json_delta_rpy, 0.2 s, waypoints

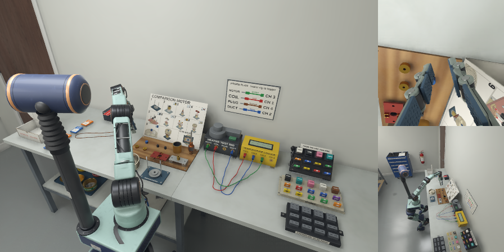R 576 354 98, 10 -20 -98, 89 45 0, 29. Base. Camera -458 -469 909, 79 32 -53, 38 -92 0

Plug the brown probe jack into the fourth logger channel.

{"arm": {"position": {"x": 0.1, "y": 0.4, "z": -0.2}, "rotation": {"roll": -0.1, "pitch": 0.0, "yaw": 0.0}}, "base": {"forward": 0.1, "left": 32.2, "turn_left": 0.0}}
